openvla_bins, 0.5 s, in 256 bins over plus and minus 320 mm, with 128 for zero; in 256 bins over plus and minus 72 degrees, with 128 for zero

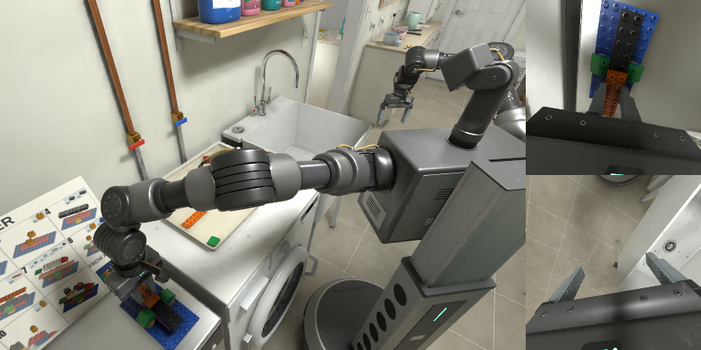R 588 -250 1269, -3 77 63, -99 7 -14, 110. L -290 290 682, -4 77 64, -55 52 -65, 25. Base. Camera 733, 3 -77 -63

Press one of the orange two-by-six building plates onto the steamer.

128 128 128 128 128 128 255 128 134 133 128 128 128 0 128 128 128
